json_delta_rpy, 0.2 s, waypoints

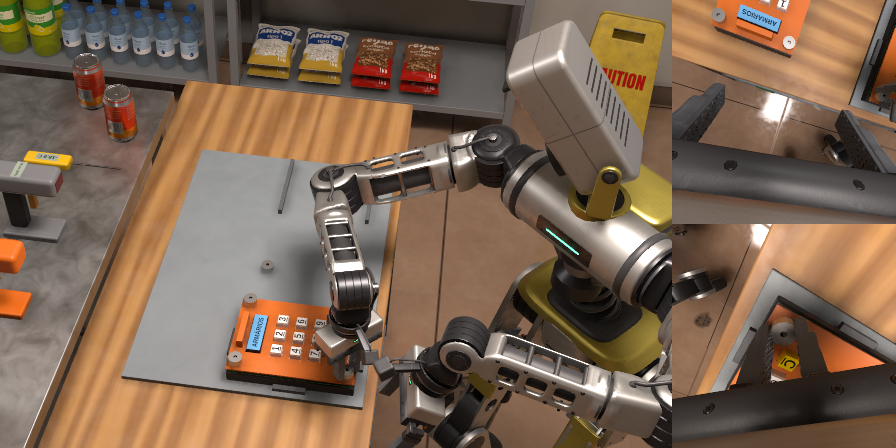R 446 -143 69, 0 0 -100, 100 -4 0, 23. L 540 64 234, 33 -27 -90, -64 -77 0, 110. Base. Camera 1146 654 1472, -45 -55 -70, -79 61 3

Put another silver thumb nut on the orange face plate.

{"right": {"position": {"x": 0.9, "y": 0.6, "z": 0.0}, "rotation": {"roll": 0.0, "pitch": 0.0, "yaw": -28.5}, "grip": 0.16}, "left": {"position": {"x": 0.2, "y": 0.4, "z": -0.2}}, "base": {"forward": -0.2, "left": 0.1, "turn_left": 0.0}}
